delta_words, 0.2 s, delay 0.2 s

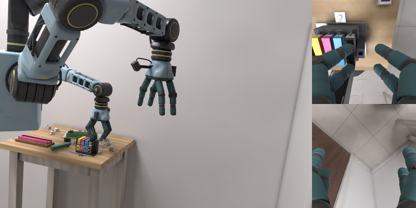R 14 135 823, 0 100 0, -51 0 86, 112, tips 19 -66 131, 19 66 131, -19 66 131, -19 -66 131. L -230 380 1272, -2 100 0, 96 2 -27, 30, tips 18 24 131, 19 -23 130, -19 -23 131, -19 24 131. Base. Camera 1269, 2 15 99, 99 -11 0

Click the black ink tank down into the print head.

R right 1 L down 18 tipaway 0 open 3t500500499i500498501m500499500r500500500 B500500500
